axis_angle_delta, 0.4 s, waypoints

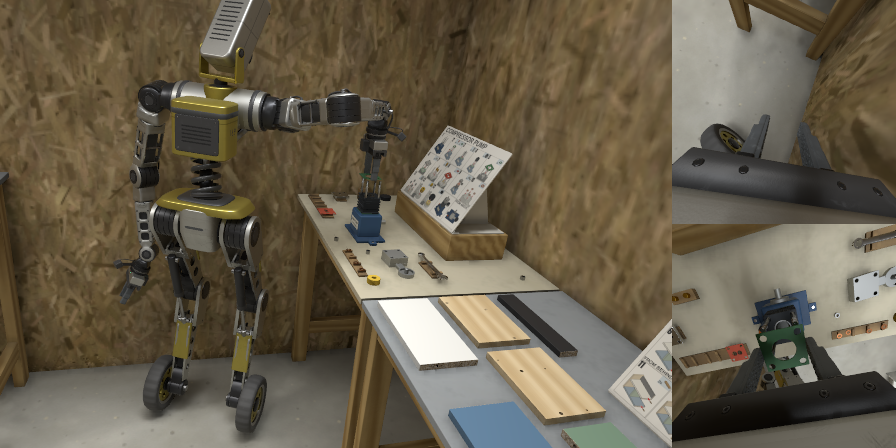R 127 -492 1017, 0 0 -100, -89 -45 0, 59. L 19 360 421, -22 40 -89, 83 56 4, 40. Base. Camera -1457 -647 1448, 92 15 -36, 20 -97 11

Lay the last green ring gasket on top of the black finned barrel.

right position: 0.3 -0.7 -0.7; rotation: -0.30 -0.11 -0.95 0.5; gripper: 4.9
left position: 0.0 0.1 0.0
base: 0.0 0.0 0.0
